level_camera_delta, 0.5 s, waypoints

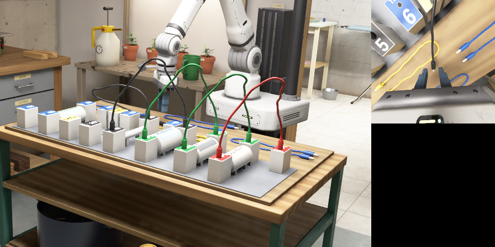R -54 479 1847, -4 100 3, -39 -4 92, 28. Base. Camera 1424, 2 28 96, 100 -6 0

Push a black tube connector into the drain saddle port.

R499554503501503483500 B500500500
